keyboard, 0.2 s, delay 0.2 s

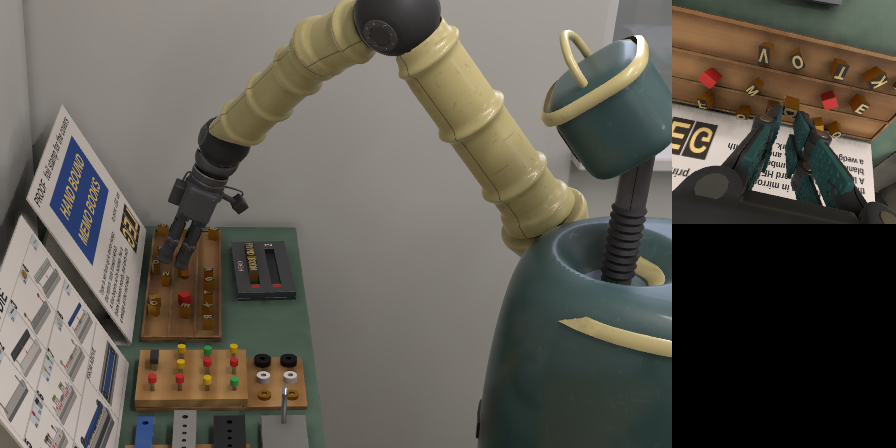R -231 915 1746, -36 93 -1, 0 -1 -100, 16. Base. Camera 997, 2 43 90, 100 -5 0

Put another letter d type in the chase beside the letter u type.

> d24 r1 w4 k2 q19 l1 x16
